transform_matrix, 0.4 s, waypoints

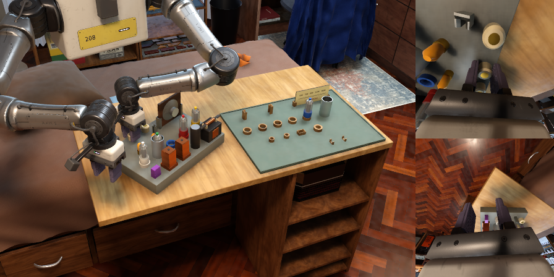R 579 -235 979, 0 0 -100, -87 -49 0, 42. L 310 -47 848, 0 0 -100, -95 -30 0, 26. Base. Camera 1488 -525 1829, -65 43 -62, 55 84 1
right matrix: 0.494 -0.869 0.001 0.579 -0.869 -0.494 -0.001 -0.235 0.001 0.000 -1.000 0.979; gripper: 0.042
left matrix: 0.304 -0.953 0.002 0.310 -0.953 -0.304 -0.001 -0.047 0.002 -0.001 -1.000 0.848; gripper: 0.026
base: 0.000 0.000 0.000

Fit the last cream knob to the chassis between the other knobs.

right matrix: 0.493 -0.870 0.001 0.579 -0.870 -0.493 0.002 -0.236 -0.001 -0.002 -1.000 0.979
left matrix: 0.302 -0.953 0.003 0.310 -0.953 -0.302 0.001 -0.046 0.001 -0.003 -1.000 0.834; gripper: 0.001
base: 0.001 0.000 0.000
